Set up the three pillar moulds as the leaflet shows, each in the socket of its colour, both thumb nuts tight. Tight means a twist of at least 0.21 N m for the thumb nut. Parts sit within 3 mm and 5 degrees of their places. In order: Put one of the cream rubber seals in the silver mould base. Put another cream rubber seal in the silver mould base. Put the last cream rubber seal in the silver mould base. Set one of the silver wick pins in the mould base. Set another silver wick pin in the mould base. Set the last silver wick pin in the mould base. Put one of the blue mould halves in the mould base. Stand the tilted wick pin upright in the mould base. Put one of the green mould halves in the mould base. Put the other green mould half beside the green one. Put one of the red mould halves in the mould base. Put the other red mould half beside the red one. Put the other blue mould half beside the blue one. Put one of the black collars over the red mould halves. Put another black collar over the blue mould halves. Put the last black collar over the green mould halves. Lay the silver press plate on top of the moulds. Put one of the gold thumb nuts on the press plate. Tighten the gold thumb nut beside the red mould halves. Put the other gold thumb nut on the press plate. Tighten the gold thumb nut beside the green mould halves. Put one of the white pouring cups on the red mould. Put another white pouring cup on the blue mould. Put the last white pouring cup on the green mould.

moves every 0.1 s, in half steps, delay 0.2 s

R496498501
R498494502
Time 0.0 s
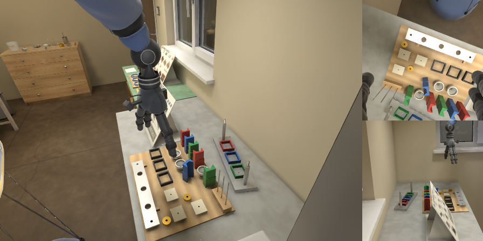C532 R476592382500600501439500580153t500408677i515590678m485590678e461454285

R498484500e502492498
R498472500e505478497
R496458501e504466499
R496450501e500460498
R496442501e497458495
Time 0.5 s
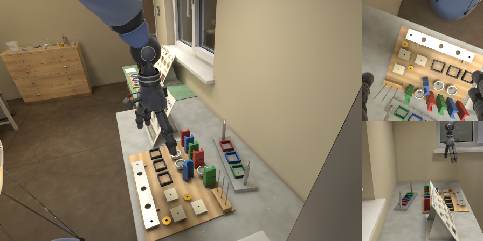C532 R476587382500600501439499580153t500408677i515590678m485590678e461449285

R498448500e501460496
R498452500e504462499
R498456502e504462499
R496458501e504464499
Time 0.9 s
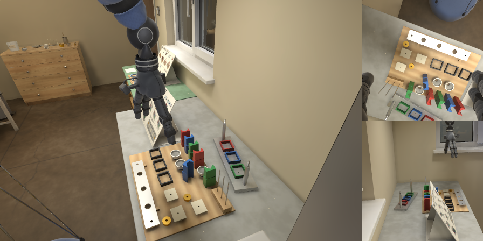C532 R476578382500600501439499580153t500408677i515590678m485590678e461440285

R496456501e504462499
R496452501e502460498
R496454501e502462498
R496456499e503464497
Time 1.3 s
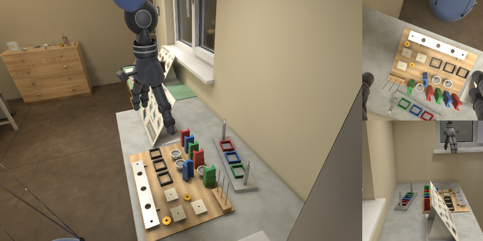C532 R476568382500600501439499580153t500408677i515590678m485590678e461431285

R498458500e505464497
R498454502e504462499
R496454501e504462499
R496452501e502460498
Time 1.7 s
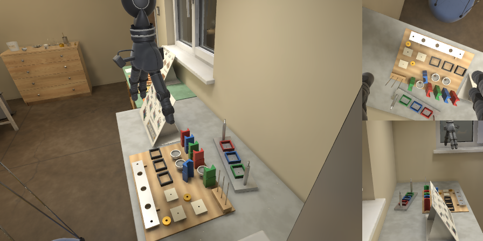C532 R476560382500600501439499580153t500408677i515590678m485590678e461422285

R496458499e504464499
R498468502e510470500
R498480502e510482500
hold
